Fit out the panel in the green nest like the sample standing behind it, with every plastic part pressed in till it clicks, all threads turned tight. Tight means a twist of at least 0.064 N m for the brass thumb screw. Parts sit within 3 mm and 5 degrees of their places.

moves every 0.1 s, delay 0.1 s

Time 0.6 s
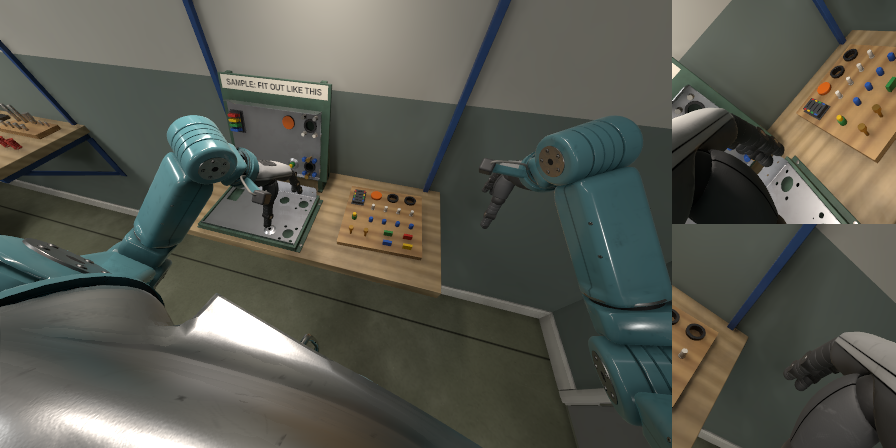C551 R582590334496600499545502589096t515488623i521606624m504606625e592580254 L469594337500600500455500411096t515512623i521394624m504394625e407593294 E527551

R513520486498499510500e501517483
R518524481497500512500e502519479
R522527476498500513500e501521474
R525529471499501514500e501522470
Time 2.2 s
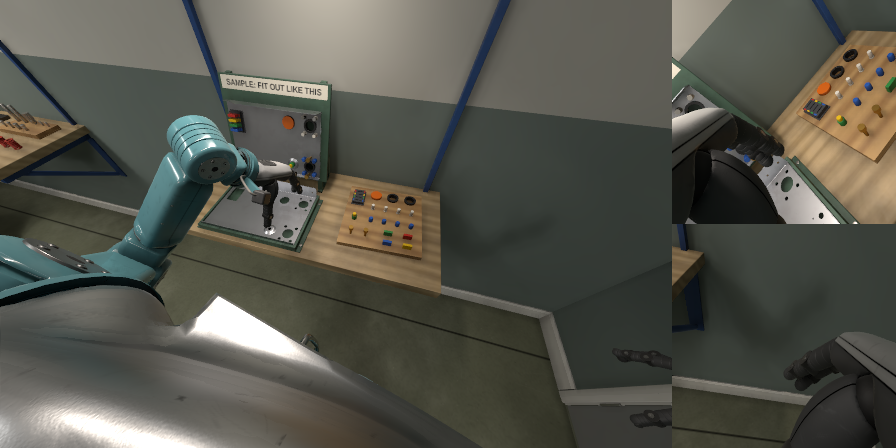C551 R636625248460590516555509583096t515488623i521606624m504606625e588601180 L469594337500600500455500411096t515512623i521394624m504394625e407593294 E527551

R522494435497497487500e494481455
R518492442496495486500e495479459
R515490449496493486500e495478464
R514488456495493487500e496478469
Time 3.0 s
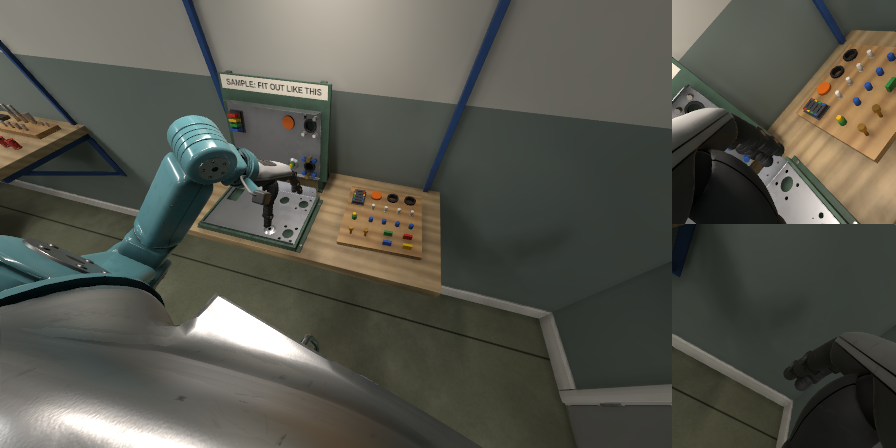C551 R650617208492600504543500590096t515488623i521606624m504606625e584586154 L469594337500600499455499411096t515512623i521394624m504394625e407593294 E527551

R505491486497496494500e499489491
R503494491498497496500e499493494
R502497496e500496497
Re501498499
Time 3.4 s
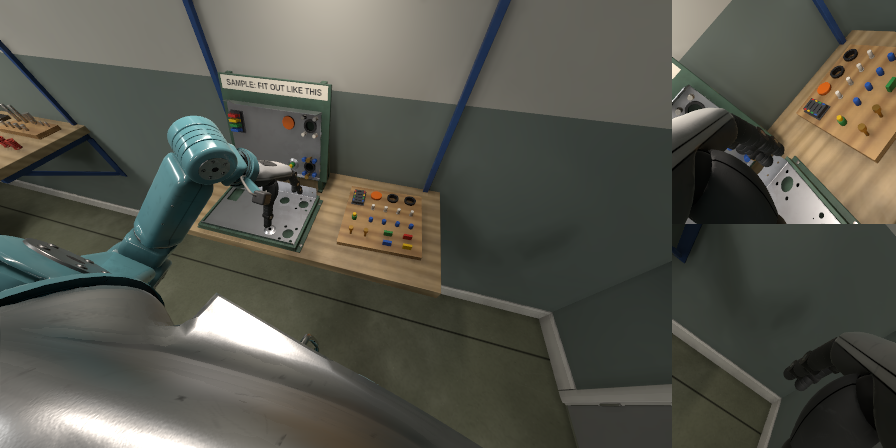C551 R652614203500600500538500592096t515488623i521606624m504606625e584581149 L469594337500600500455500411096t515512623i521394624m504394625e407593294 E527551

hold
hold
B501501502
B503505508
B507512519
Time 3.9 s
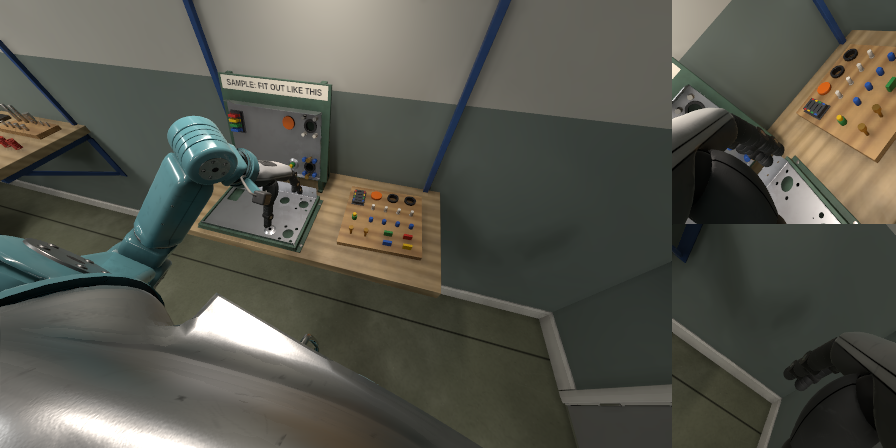C551 R652614203500600500538500592096t515488623i521606624m504606625e584581150 L469594338500600500455500411096t515512623i521394624m504394625e406593295 E527551

B511520530
B515527541
B518532550
B521537558
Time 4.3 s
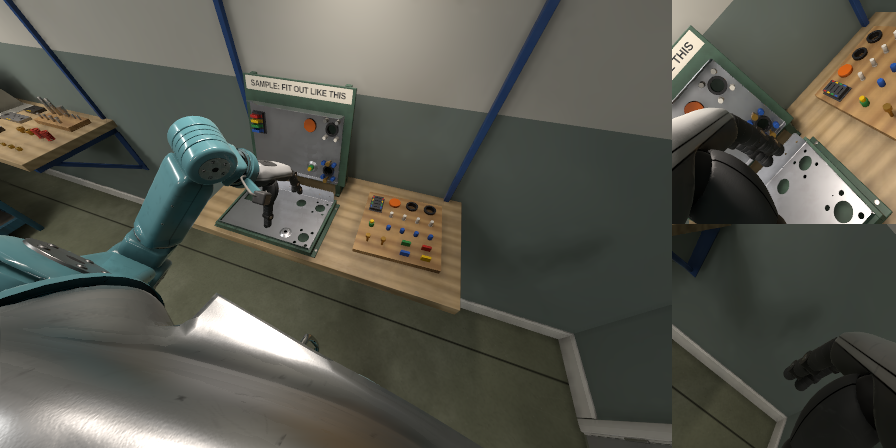C551 R652614203500600500538500592096t515488623i521606624m504606625e584581149 L469594338500600500455500411096t515512623i521394624m504394625e407593295 E527551

B523542564
B524546569
B525548573
B525550576
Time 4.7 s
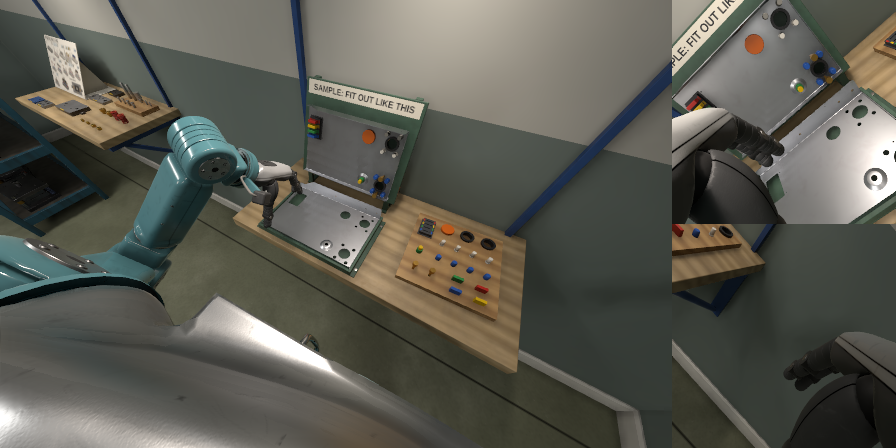C551 R652614203500600500538500592096t515488623i521606624m504606625e584581149 L468594337500600500455500411096t515512623i521394624m504394625e407593294 E527551

B526550576
B525549575
B524547572
B523543567
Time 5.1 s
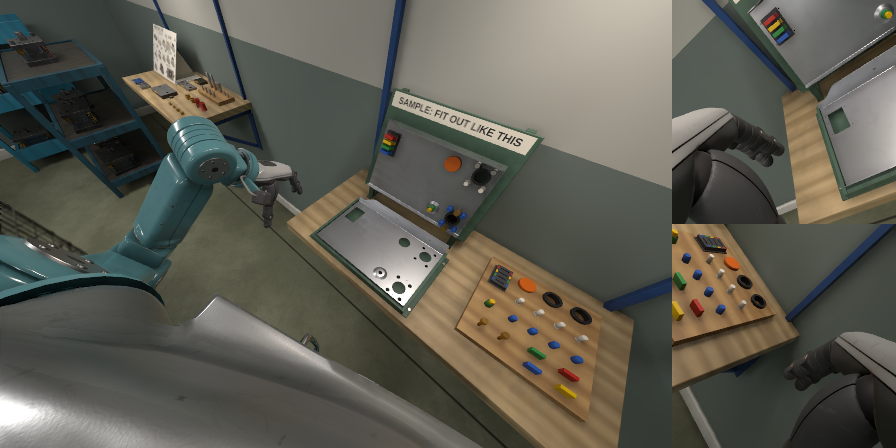C551 R652614203500600499538501592096t515488623i521606624m504606625e584581154 L469594337500600499455499411096t515512623i521394624m504394625e404593294 E527551

B521539561
B519535554
B516529545
B513522535
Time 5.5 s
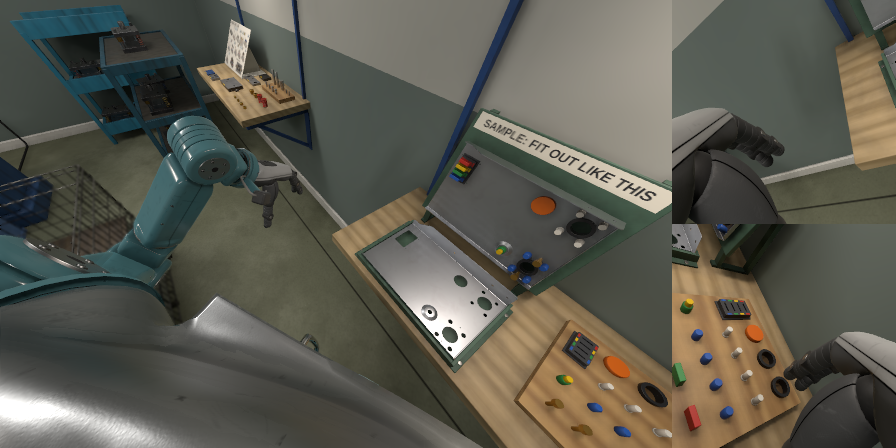C551 R652614203500600499538501592096t515488623i521606624m504606625e584581149 L469594337500600499455500411096t515512623i521394624m504394625e407593294 E527551

B509516525
B505509514
hold
hold
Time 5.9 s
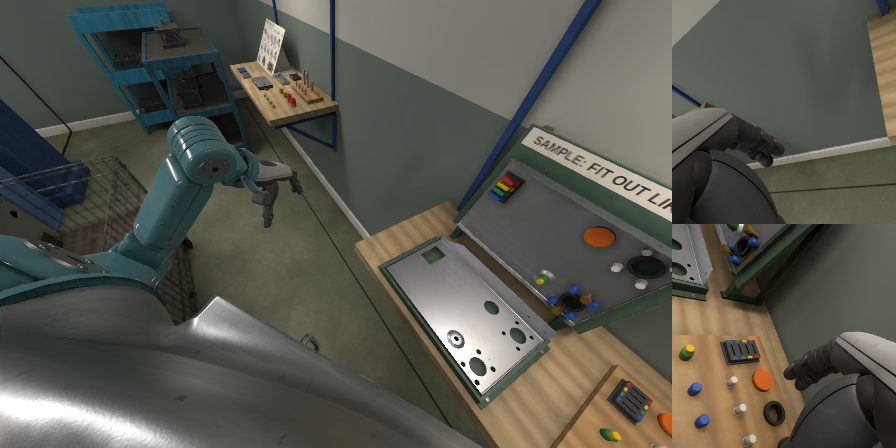C551 R653614203500600499538501592096t515488623i521606624m504606625e584581149 L469594337500600499455499411096t515512623i521394624m504394625e407593294 E527551

hold
hold
hold
hold
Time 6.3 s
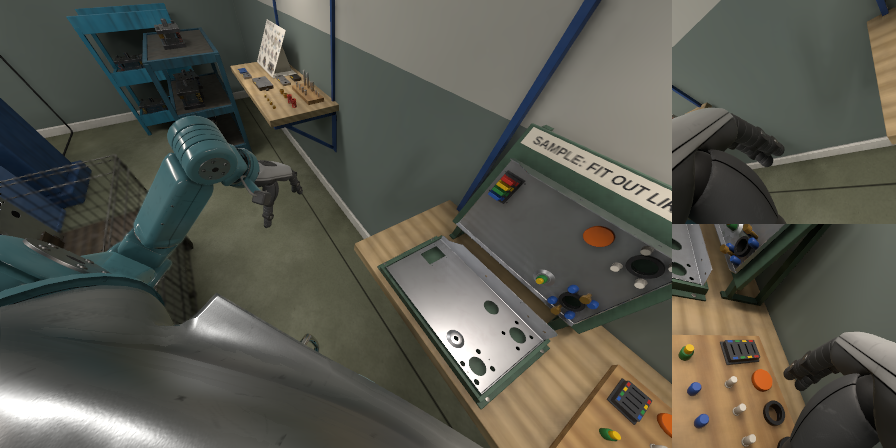C551 R652614203500600500538500592096t515488623i521606624m504606625e584581149 L469594337500600500455500411096t515512623i521394624m504394625e407593294 E527551

hold
hold
R500503500e500507503 L500503500e494498502
R500508500e499516506 L500509501e481490505
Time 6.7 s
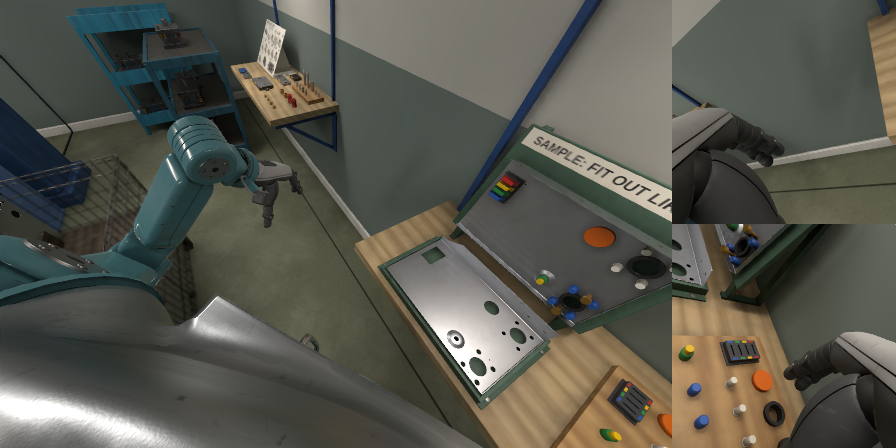C551 R652614203500600500538500592096t515488623i521606624m504606625e584581149 L469594337500600500455500411096t515512623i521394624m504394625e407593294 E527551

R500511500e499519507 L500511501e459464512
R500508500e499515506 L500508501e452441516
Re500508504 Le468448511
hold
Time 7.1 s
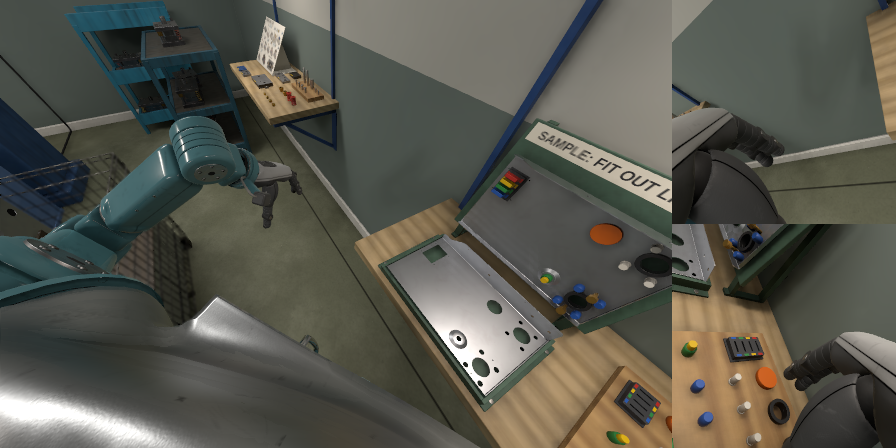C551 R652614202500600500538500592096t515488623i521606624m504606625e583584151 L468594337499600500455499411096t515512623i521394624m504394625e393575298 E527551

hold
hold
hold
E493500
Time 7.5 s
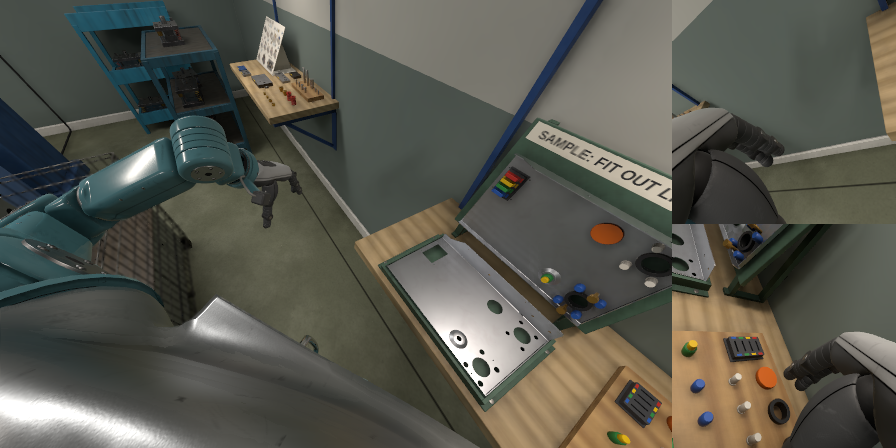C551 R652614202500600500538500592096t515488623i521606624m504606625e583584152 L468594337500600499455499411096t515512623i521394624m504394625e390569299 E527551

E474498
E445496
E413494
E384492
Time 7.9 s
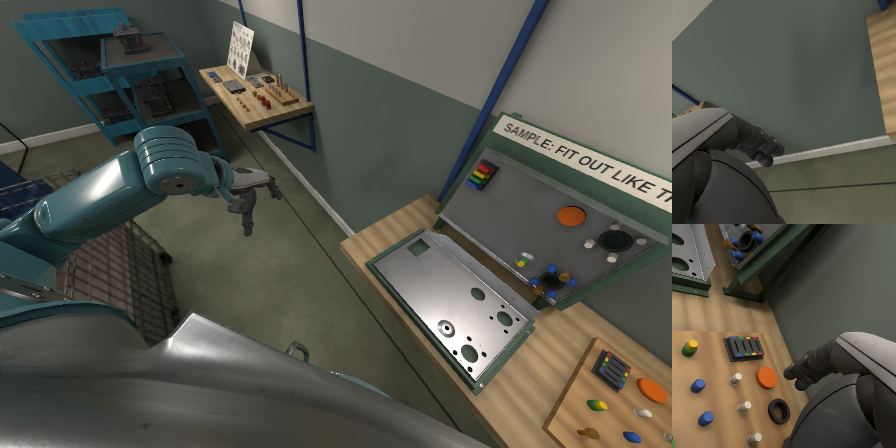C551 R655614225500600500524500597096t515488623i521606624m504606625e594584164 L453594332500600499468499405096t515512623i521394624m504394625e381569282 E518551

E363491
E352490
E350490
E359491
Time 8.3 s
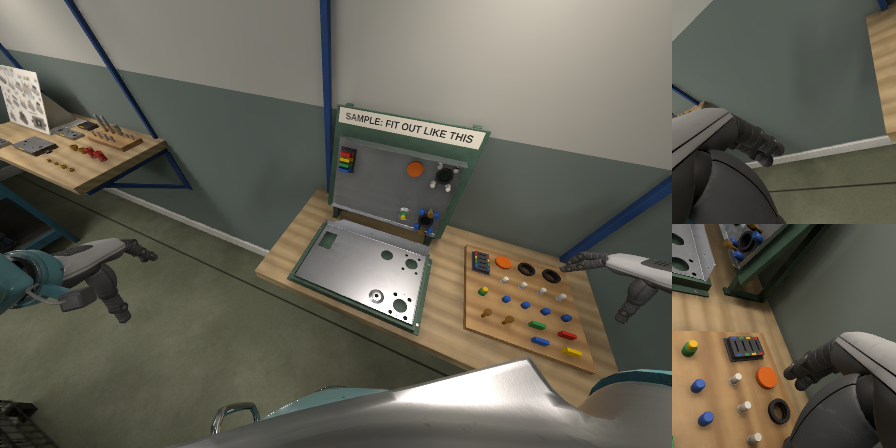C548 R623615323500600500458500591096t515488623i521606624m504606625e613585238 L399595279500600499535499406096t515512623i521394624m504394625e374570196 E479548

E378492
E405494
E439496
hold
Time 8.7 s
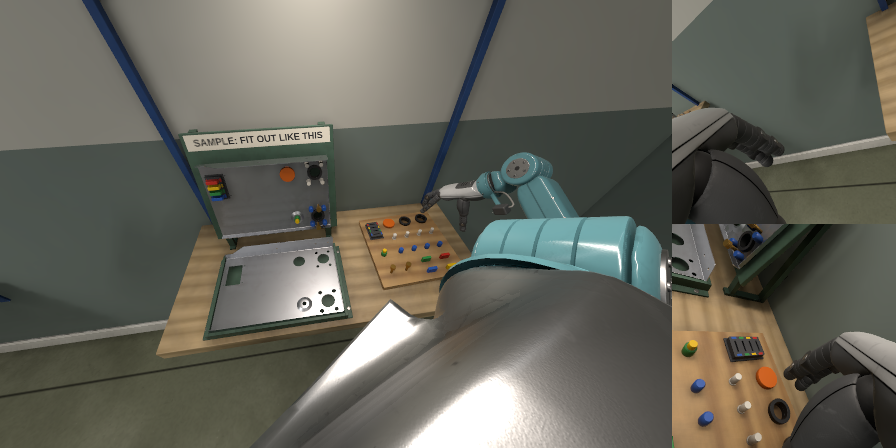C547 R571616367500600500423500564096t515488623i521606624m504606625e599586286 L387595232500600500572499430096t515512623i521394624m504394625e400571146 E454546

hold
hold
hold
hold
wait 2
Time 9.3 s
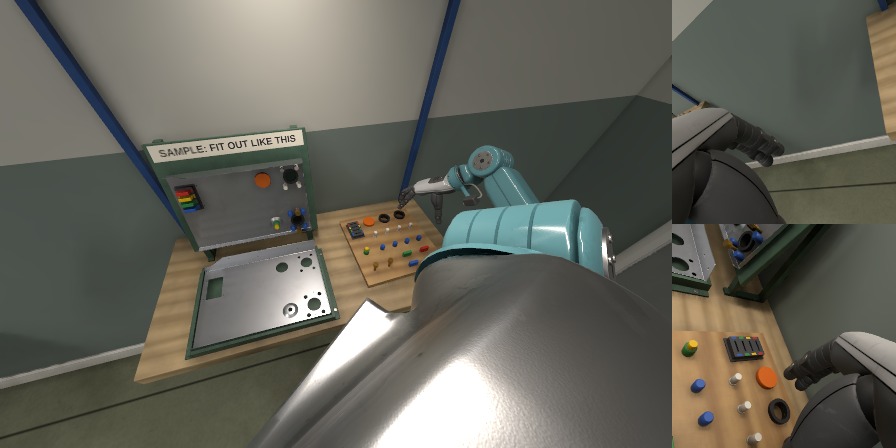C546 R561616371500600500419500559096t515488623i521606624m504606625e594586293 L387596224500600500576499435096t515512623i521394624m504394625e406571139 E450546

Rm500498500
Ri498500500m500481499
Ri496500500m500456485
Ri495500500m501445462
Rm502460457
Ri498500500m502483470
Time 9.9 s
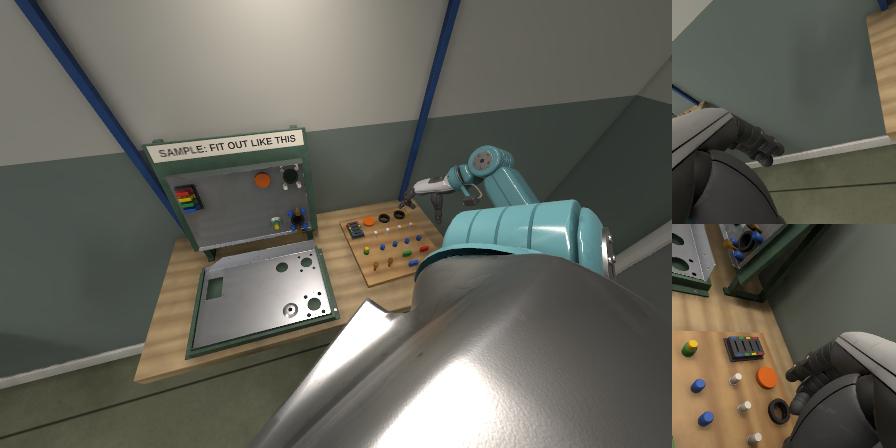C546 R561616371500600500419500559076t515488623i517605624m505552599e594586293 L387596224500600500576499435096t515512623i521394624m504394625e406571139 E450546

hold
Rm500499493
Ri500499500m500500495
R497504507t500506501i500494501
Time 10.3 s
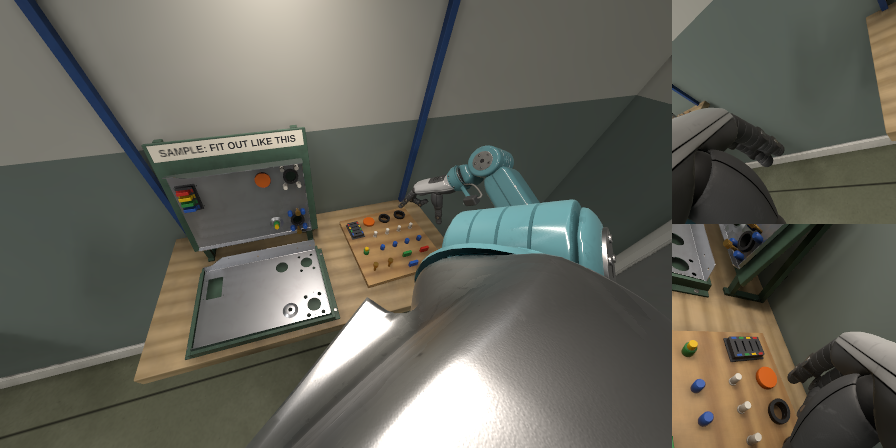C546 R561616371500600500419500559072t515488623i516605624m506543577e594586293 L387596224500600500576499435096t515512623i521394624m504394625e406571139 E450546

R493510517t500511501i500489501
R489517529t500512501i500486498
R485522537500501500500t500511499i499486492
R483525541t500510493i500487484
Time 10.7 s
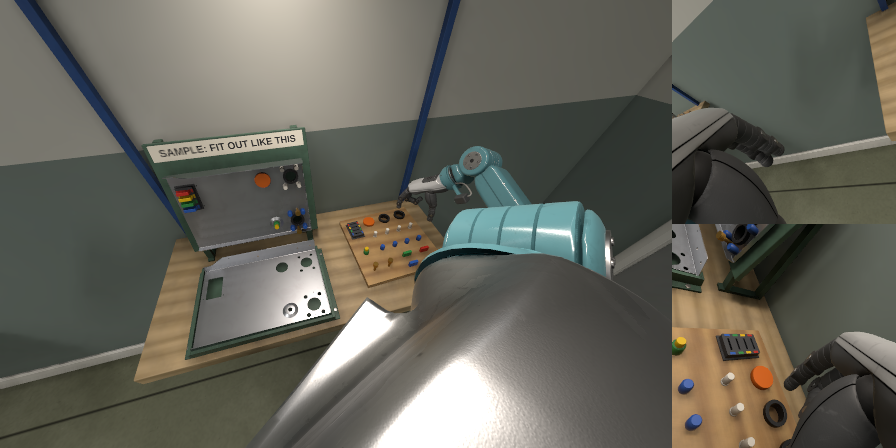C546 R558620378500600500419500559055t515498624i516593625m506544575e592586299 L387596224500600500576500435096t515512623i521394624m504394625e406571139 E450546

R483525543501501500500t500512485i500491485
R483526543t500511484i500497492
R483527542501501500500t501509494i501496497m500500499
R487527532t500512501i502487496m500500497
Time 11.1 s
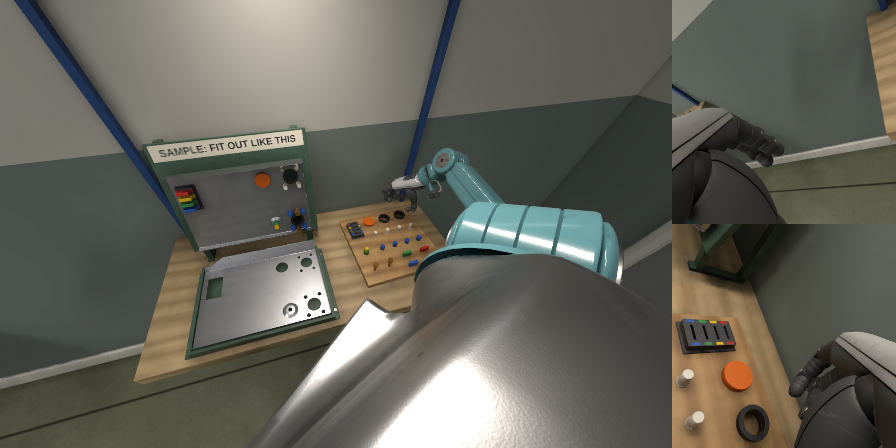C546 R551631396500600499420500560033t516513611i516579608m506544575e583585315 L387596224500600500576499435096t515512623i521394624m504394625e406571139 E450546

R493526518t500500499i500499500m500499500
R497519507t500497496i499504501m500500501
hold
hold
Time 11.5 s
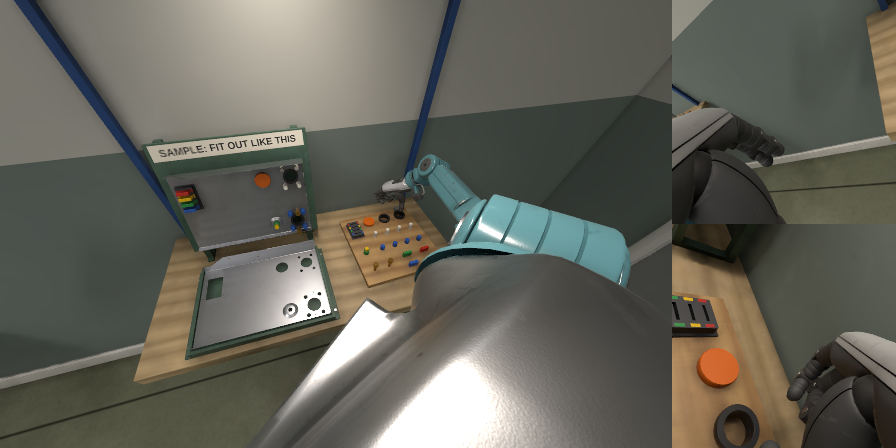C546 R547641405500600500420500560028t516517608i516576608m506543574e574585324 L387596224500600500576499435096t515512623i521394624m504394625e406571139 E450546

R500500500
hold
R498507498
R496518494
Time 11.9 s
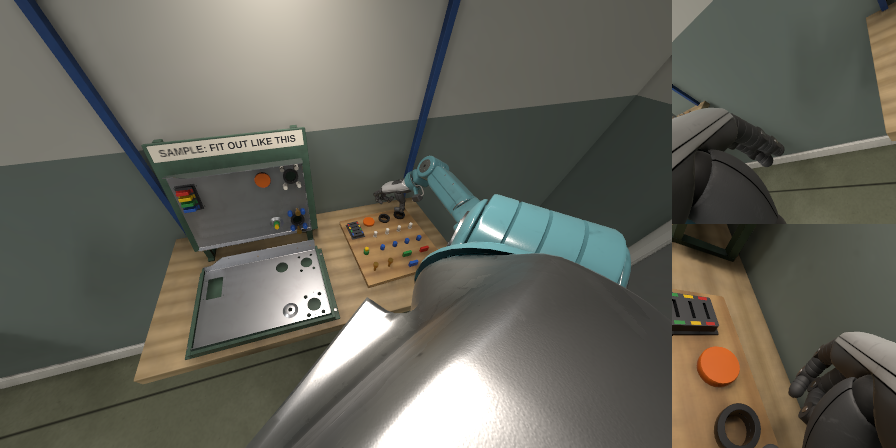C546 R547642406500600500420500560030t516516607i516578608m506544574e574585323 L387596224500600500576500435096t515512623i521394624m504394625e406571139 E450546

R495525493
R496526494
R498521497
R499514499
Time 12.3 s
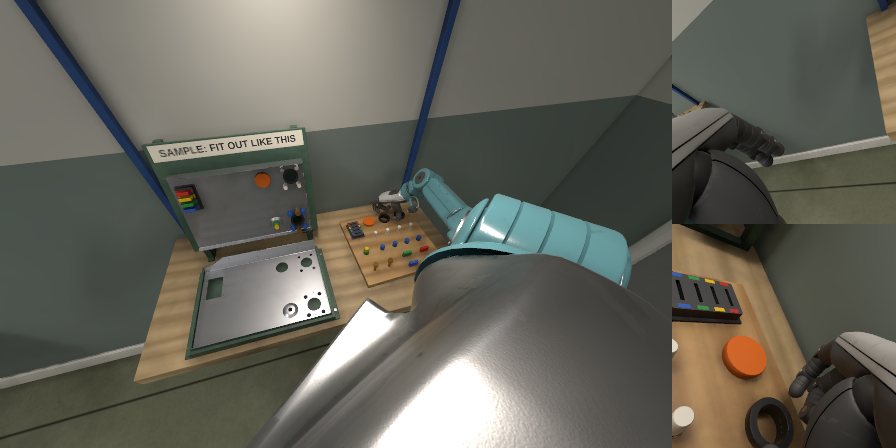C546 R546652403500600500420500560030t516516607i516578608m506544574e572589322 L387596224500600500576499435096t515512623i521394624m504394625e406571139 E450546

R500507500
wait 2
Ri500499500
Rt501504499i501495500
hold
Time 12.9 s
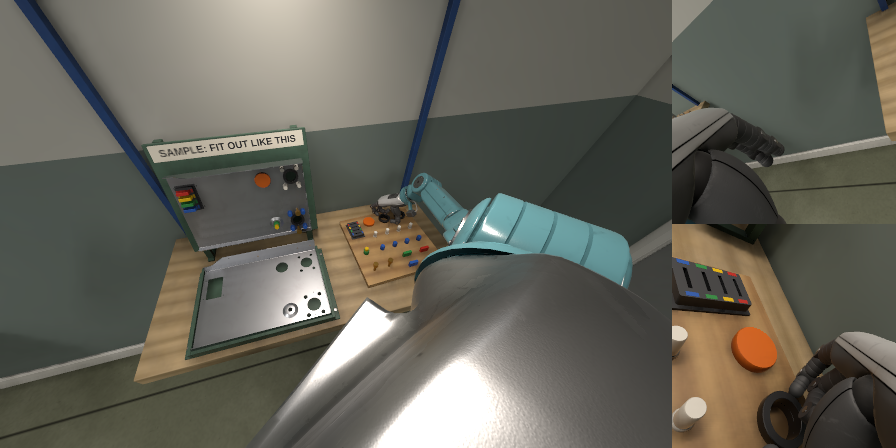C546 R546655403500600500420500560030t516516607i516578608m506544574e570590322 L387596224500600500576499435096t515512623i521394624m504394625e406571139 E450546

Rt500505500i500495500
Rt500504500i500501500
Rt499499500i500499499
Rt500503499i501494498m500500498
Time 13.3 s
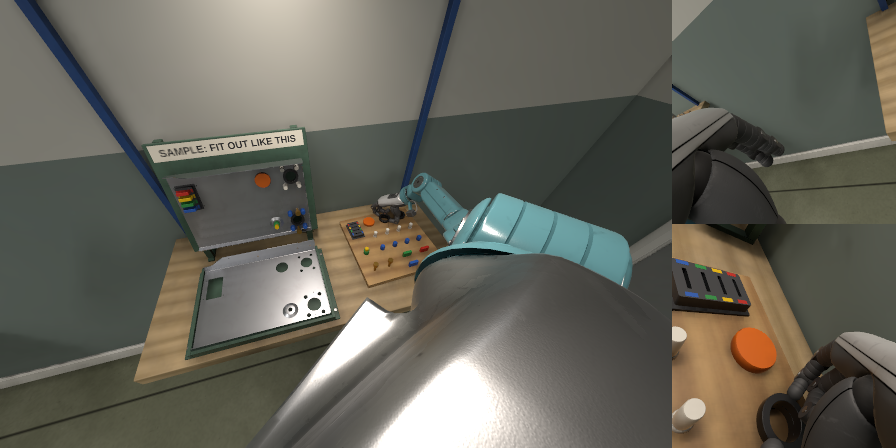C546 R546655403500600500420500560024t516520607i516574608m506544574e570589322 L387596224500600500576499435096t515512623i521394624m504394625e406571139 E450546

Rt501507498i502489496m500500497
Rt501511497i502487496m500500497
Ri502488496m500500497
Rt500507498i501491497m500500497
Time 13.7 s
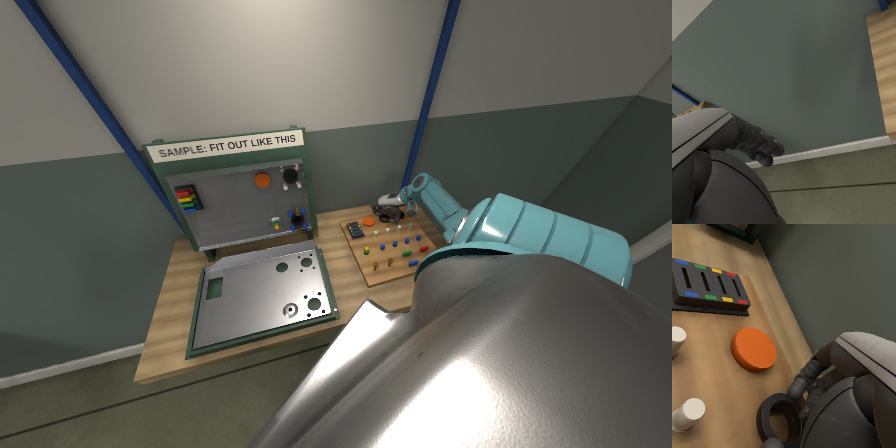C546 R546654403500600500420500560024t517520606i517574608m506544571e570589322 L387596224500600500576499435096t515512623i521394624m504394625e406571139 E450546

Rt500504499i501494498m500500497
Rm500500497
R500495500m500500497
R500487500m500500497
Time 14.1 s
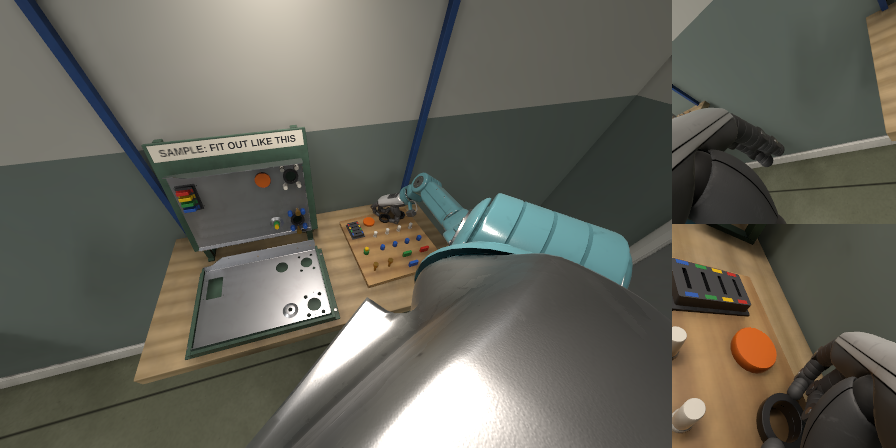C546 R546654403500600500420500560024t516520606i517574608m506544567e570589322 L387596224500600500576499435096t515512623i521394624m504394625e406571139 E450546

R495478496500498500500
R487473490500495500500m500500497
R476478481500492500500m500501498
R465490472500488500500t501506498i501492498m500501498
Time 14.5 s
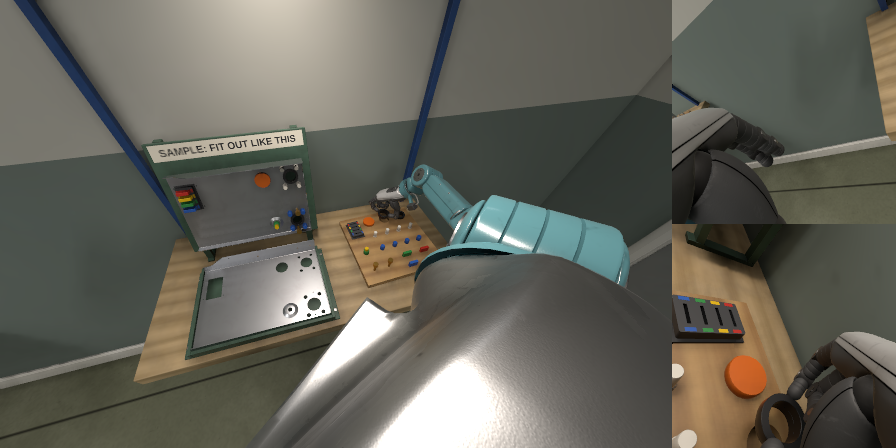C546 R540644399500600500416500555024t516520607i517574607m506544563e575589319 L387596224500600500576499435096t515512623i521394624m504394625e406571139 E450546

R459498467500485500500t501507498i501491498
R457500466499484501500t500509498i501490497
R458500466499484501500t500510497i502489496
R458500466500484501500t500511497i502488496
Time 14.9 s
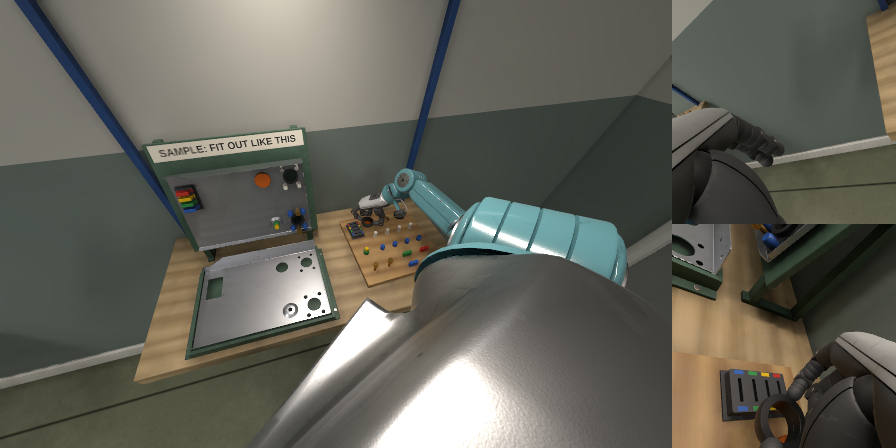C546 R522644384500600500406500534024t517520607i516573608m506545563e575592314 L387596224500600500576499435096t515512623i521394624m504394625e406571139 E450546

R458501466500485500500
R457500466499485500500
R457500466499484501500
R458500467500484501500
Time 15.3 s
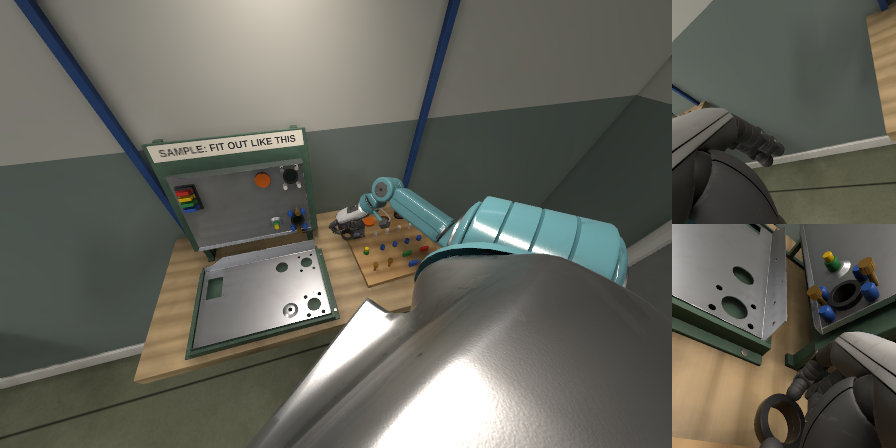C546 R503644369500600500401500512024t517520607i517573608m506545563e572595314 L387596224500600500576499435096t515512623i521394624m504394625e406571139 E450546

R457500468500485500500
R455500470499485500500
R453500474499485501500
R452501478500485501500
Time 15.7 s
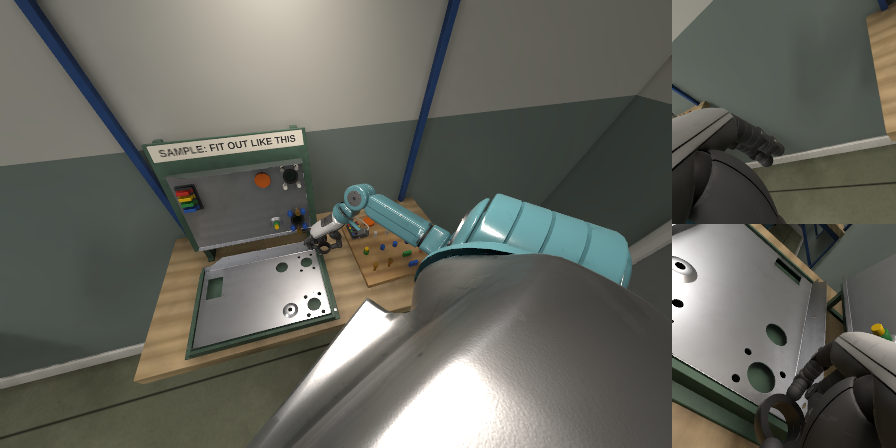C546 R487644358501600500400501492024t517520607i517573608m506545563e565597316 L387596224500600500576499435096t515512623i521394624m504394625e406571139 E450546

R464508485500489500500
R483518492500494500500
R495517497
R500509500
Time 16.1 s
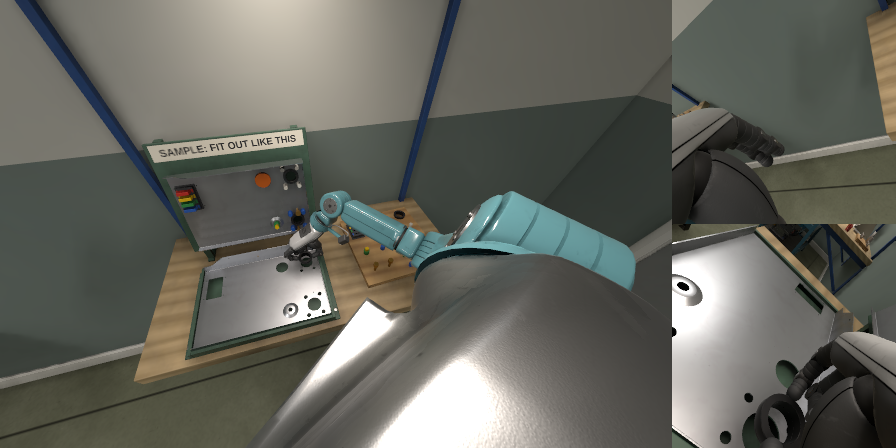C546 R474649352501600500403501478024t517520607i517573608m506545563e554600319 L387596224500600500576499435096t515512623i521394624m504394625e406571139 E450546

hold
R500500500
hold
R500502501500500499500
R501505502502500497500
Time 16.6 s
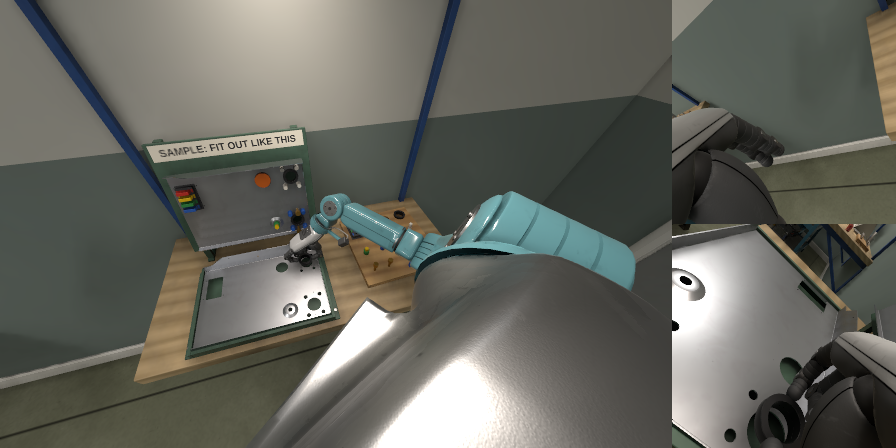C546 R474650352500600500402500478024t517520607i517573608m506545563e554600318 L387596224500600500576499435096t515512623i521394624m504394625e406571139 E450546

R500506502502500497500
R500505501
R500505500
R500505499
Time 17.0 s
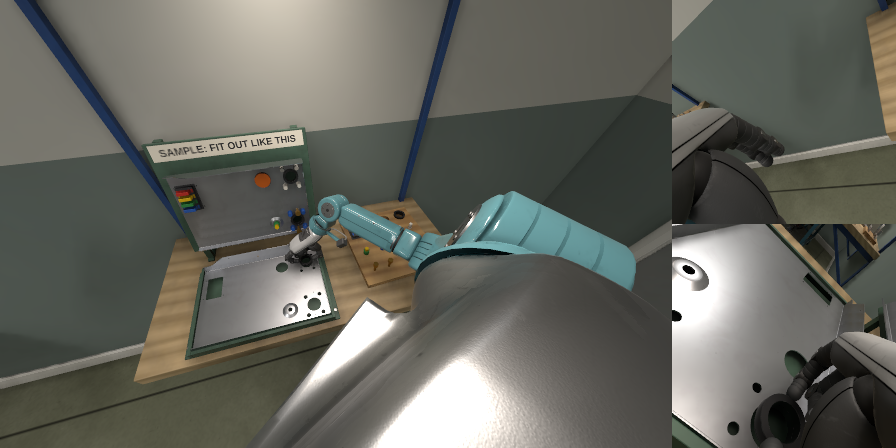C546 R474652353503600502403504478024t517520607i517573608m506545563e553600318 L387596224500600500576499435096t515512623i521394624m504394625e406571139 E450546

hold
R500501500
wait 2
Rt500508498i501492497
Rt500502499i500497499
Rt500499500i500501500
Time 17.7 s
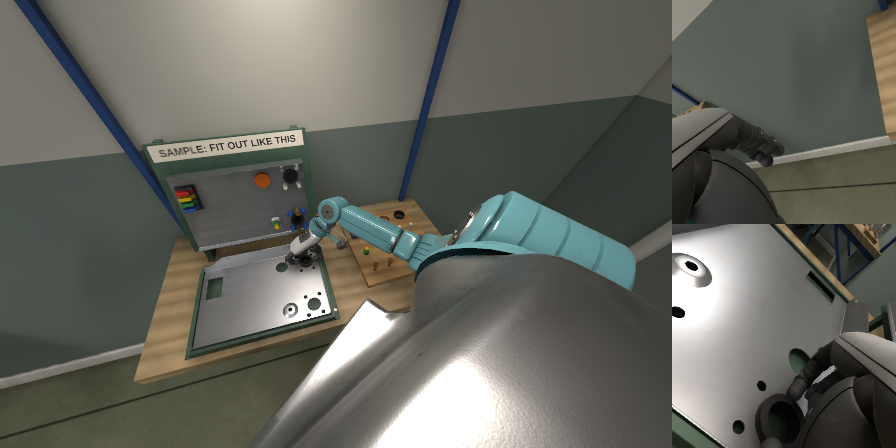C546 R474653353503600502403504478024t517520607i517573608m506545563e552601318 L387596224500600500576499435096t515512623i521394624m504394625e406571139 E450546

Rt500498500i500502500
Rt499497500i500503500
Rt499497500i499504500m500500501
Rt499497501m500499505
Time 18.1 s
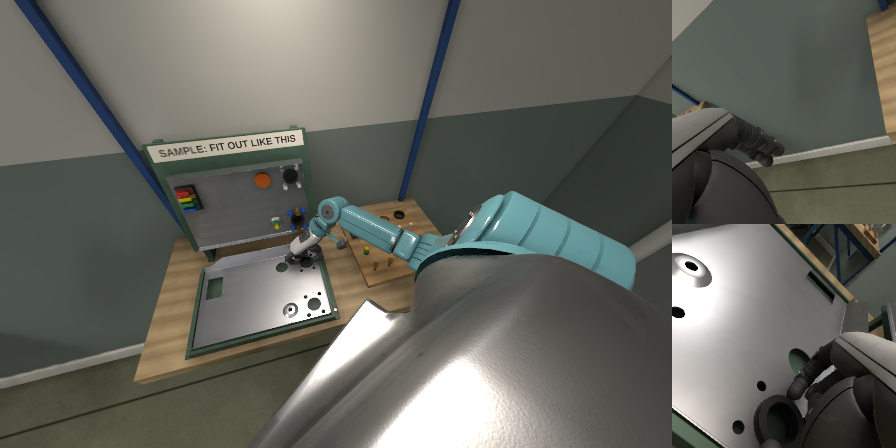C546 R474653353503600502403504478028t517517607i516576608m506545563e552601318 L387596224500600500576499435096t515512623i521394624m504394625e406571139 E450546

Rt500498500m500499506
Rt500499500m500500506
R500499500m500500506
R501498500m500500505
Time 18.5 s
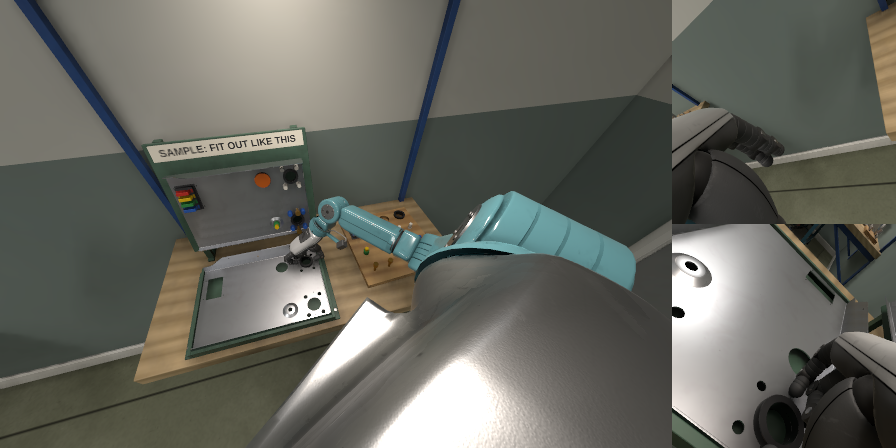C546 R474653353503600502403504478031t516515607i516578608m506544569e552601318 L387596224500600500576499435096t515512623i521394624m504394625e406571139 E450546

R502496502499500502500
R502494503498500503500m500500502
R501495502498500503500
R501497500
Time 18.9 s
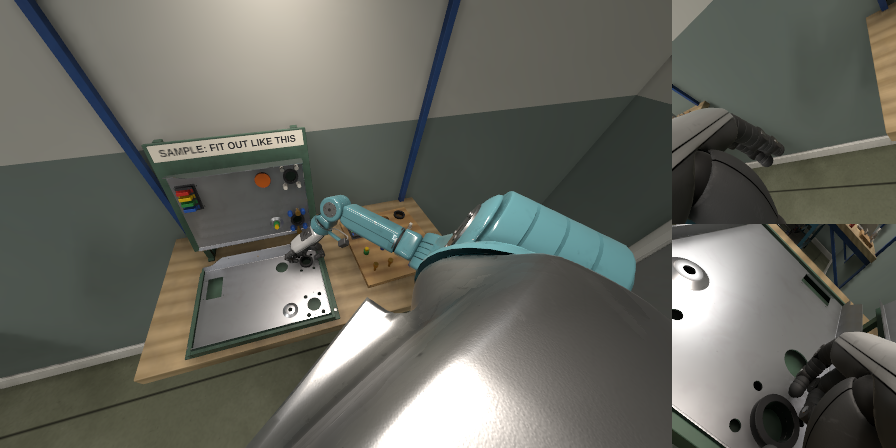C546 R475651353500600500402501478031t516515607i516578608m506544574e553600318 L387596224500600500576500435096t515512623i521394624m504394625e406571139 E450546

R500499499500500500500
R500500500
hold
R500500500
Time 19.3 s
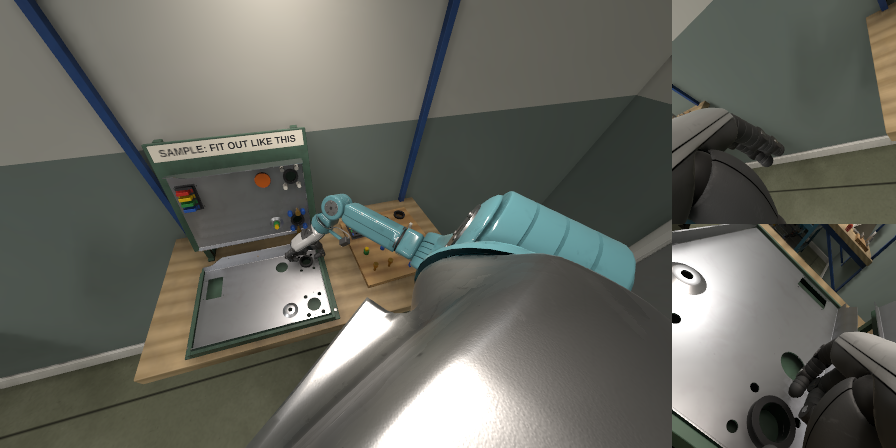C546 R475651353500600500402500478031t516515607i516578608m506544574e554600318 L387596224500600500576499435096t515512623i521394624m504394625e406571139 E450546

Rt500503499i501497499
Rt500509499i501492499
Rt500505500i500499500
Rt500505499i500496499m500500498
Rt500501500i500496500m500499500
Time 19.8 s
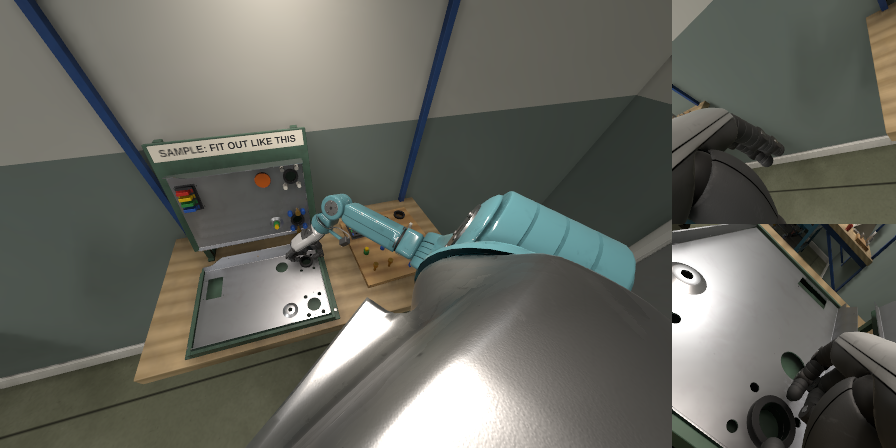C546 R475651353500600500402500478022t516521606i517573607m506544574e554600318 L387596224500600500576499435096t515512623i521394624m504394625e406571139 E450546

Rt501501500m500500501
Rt500501500i500496500m500500501
Rt500503500i500498500
Rt500501500i500498500
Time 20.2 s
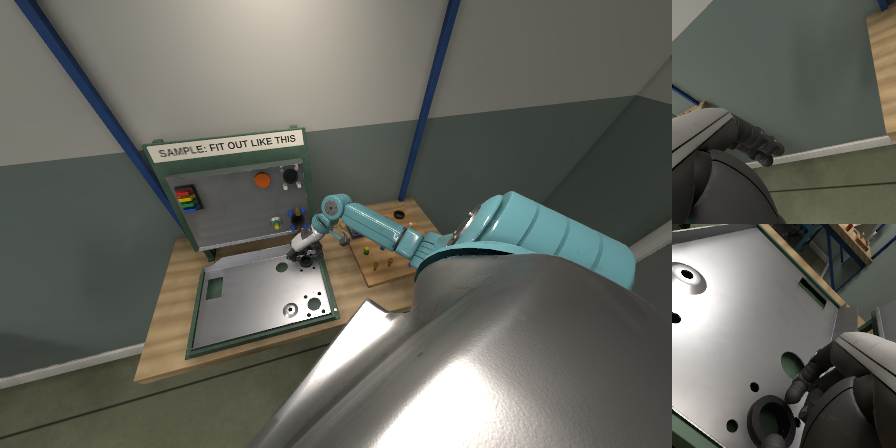C546 R475651353500600500402500478018t517523606i517568607m506544574e554600318 L387596224500600500576499435096t515512623i521394624m504394625e406571139 E450546

Rt501505498i501494498m500500497
Rt500499500i500499500m499500500
Rt500504499i500496499m500500499
R500501500t500500501i499503501m500500502
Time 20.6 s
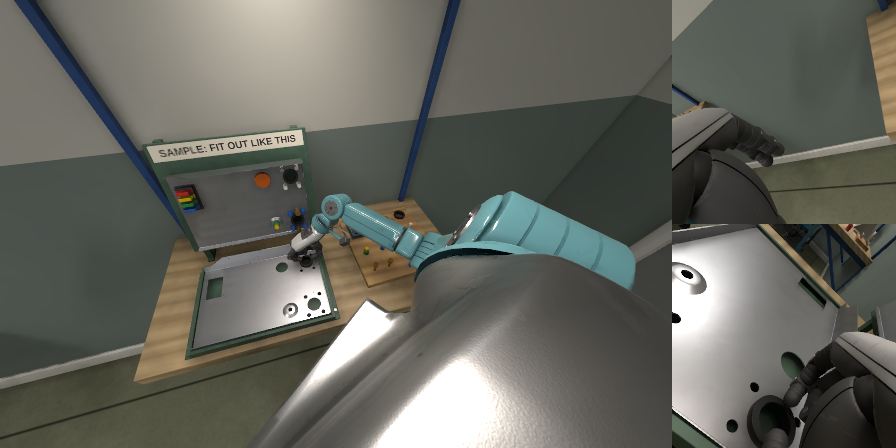C546 R475651353500600500402500478014t517526606i518565607m506543573e554600318 L387596224500600500576499435096t515512623i521394624m504394625e406571139 E450546

R500503500
R500506500
R501511499
R501515499
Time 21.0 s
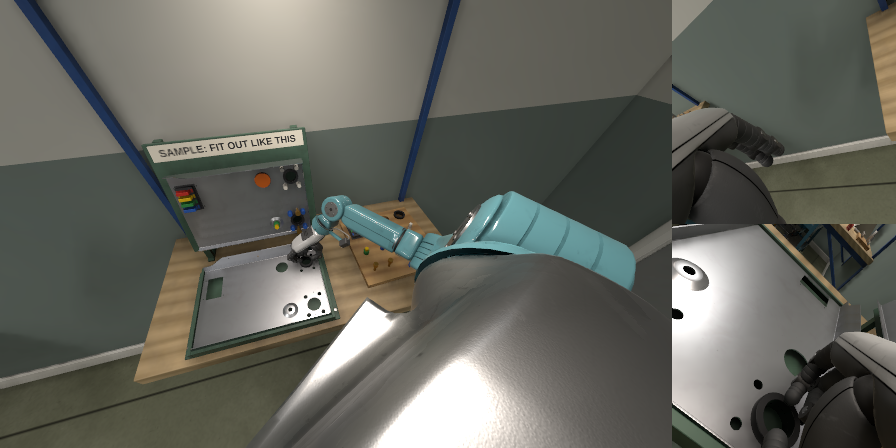C546 R475653353500600500402500478014t517527606i517567607m506543574e553600318 L387596224500600500576499435096t515512623i521394624m504394625e406571139 E450546

R502517499
R502519498i500500502
R502519498
Rt500504501i500496501m500500498
Rt501508499i501493499m500500497
